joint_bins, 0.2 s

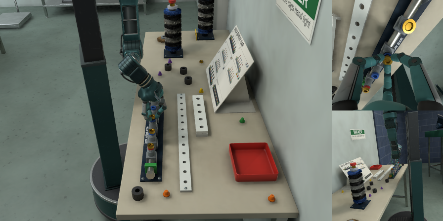R joints 101 13 97 41 -103 107, 76 -379 110, 0 0 -100, -96 27 0, 19, tips 0 -18 152, 15 9 152, -15 9 153. Torso joints 774. Base. Camera -111 -1436 895, 19 79 -58, 97 -25 -3

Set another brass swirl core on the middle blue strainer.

128 127 125 127 131 126 6 128 128 128 128 128 128 128 128 128 128 128 128 128
